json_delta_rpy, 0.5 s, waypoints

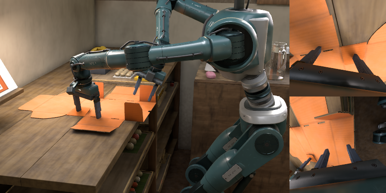R 388 33 60, 37 4 -93, -93 -6 -37, 56. L 575 172 18, -5 -18 -98, 90 -44 4, 102. Base. Camera 32 1606 552, 21 -93 -30, -98 -22 1

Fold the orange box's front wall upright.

{"right": {"position": {"x": -22.0, "y": 9.6, "z": -49.3}, "rotation": {"roll": -0.6, "pitch": -3.4, "yaw": -4.7}}, "left": {"position": {"x": -0.6, "y": 0.8, "z": -15.7}, "rotation": {"roll": 0.3, "pitch": 1.0, "yaw": -0.2}, "grip": 0.93}, "base": {"forward": 0.1, "left": 0.1, "turn_left": 0.0}}
